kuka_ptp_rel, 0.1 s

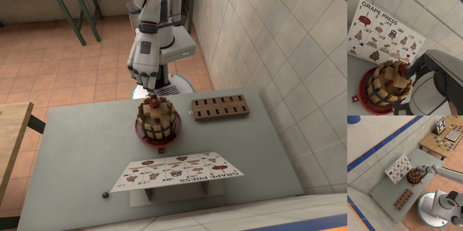R joints 22 -20 138 -22 31 14, 458 -169 284, 0 0 -100, 84 -55 0, 46, tips 21 21 176, 20 114 176, 9 62 105, -14 57 94, -30 56 84. Torso joints 501. Base. Camera 883 -268 806, -44 19 -88, 39 92 0

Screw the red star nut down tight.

PTP_REL {A1 -2.65, A2 2.05, A3 -1.63, A4 -4.61, A5 1.30, A6 6.68}
GRIP(44.9)
SET_index({index_x 0.4, index_y -0.9, index_z 0.0})
